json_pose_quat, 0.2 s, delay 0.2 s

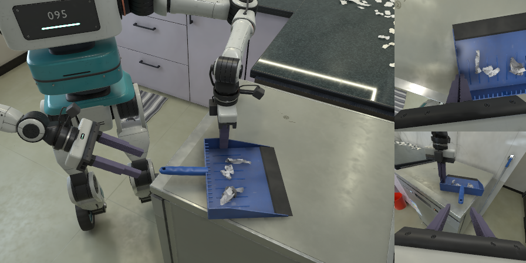R 475 122 87, 22 82 -53, 97 -25 0, 62. L 421 386 27, 0 0 -100, 97 -25 0, 2. Camera 1060 128 728, -70 19 -69, 28 96 -2
{"right": {"position": [0.475, 0.122, 0.087], "rotation": [0.296, -0.693, -0.534, -0.383], "gripper": 0.062}, "left": {"position": [0.421, 0.386, 0.027], "rotation": [0.001, 0.792, 0.611, 0.000], "gripper": 0.002}}

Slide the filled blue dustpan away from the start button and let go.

{"left": {"position": [0.422, 0.384, 0.041], "rotation": [-0.002, 0.770, 0.638, -0.003], "gripper": 0.000}}
